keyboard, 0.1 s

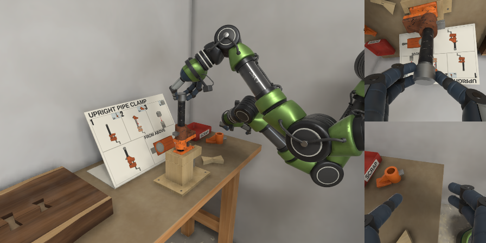R 249 383 992, 35 63 69, 91 -7 -40, 74, tips 0 -46 145, 12 45 147, -12 45 147. L 0 187 800, -34 79 51, -82 2 -57, 27, tips 0 22 144, 12 -23 146, -12 -21 146. Base. Camera 528, 0 33 94, 100 -1 0

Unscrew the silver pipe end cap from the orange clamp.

L> w1 q8 x15 index 0 -1 1 middle 0 -1 0
